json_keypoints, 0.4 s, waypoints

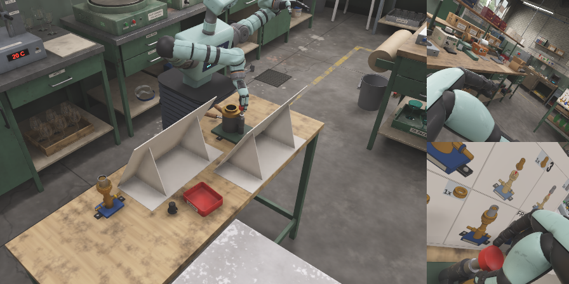R 529 -286 155, -1 -1 -100, 80 -59 0, 24, tips 12 14 104, 13 65 106, 5 36 62. L 421 296 391, 88 -43 -20, -45 -89 -6, 81, tips 13 10 103, 18 -89 104, 3 -89 105. Base. Camera 1306 -1364 1000, -52 59 -62, 75 66 0
{"right": {"points": [530.0, -285.3, 275.3, 511.8, -273.2, 155.3, 547.0, -299.2, 155.3], "thumb": [12.5, 14.2, 104.3], "index": [13.1, 64.7, 105.6], "middle": [5.4, 36.5, 62.0]}, "left": {"points": [314.8, 348.1, 414.1, 397.9, 251.5, 387.6, 443.1, 341.2, 393.6], "thumb": [12.7, 10.3, 103.3], "index": [17.8, -89.0, 104.3], "middle": [3.4, -89.5, 105.3]}, "base": [0.0, 0.0, 0.000]}

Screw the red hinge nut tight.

{"right": {"points": [529.1, -288.7, 275.5, 507.6, -287.5, 155.4, 551.2, -289.7, 155.5], "thumb": [13.2, 13.6, 104.4], "index": [13.1, 64.6, 105.7], "middle": [5.4, 36.5, 61.9]}, "left": {"points": [314.7, 347.0, 414.4, 397.9, 250.5, 387.9, 443.0, 340.2, 393.9]}, "base": [0.0, 0.1, 0.000]}
